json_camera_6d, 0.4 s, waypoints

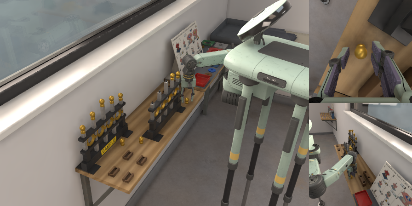R 200 -28 1992, 0 84 54, -100 3 -4, 46. Base. Camera 1096, 0 -84 -55
{"arm": {"position": [0.200, -0.028, 1.992], "rotation": [0.045, 0.541, -0.840, -0.999, 0.028, -0.036], "gripper": 0.046}, "base": [0.000, 0.000, 0.000]}

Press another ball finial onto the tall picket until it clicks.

{"arm": {"position": [0.200, -0.028, 1.992], "rotation": [0.045, 0.542, -0.839, -0.999, 0.020, -0.041], "gripper": 0.006}, "base": [0.000, 0.000, 0.000]}
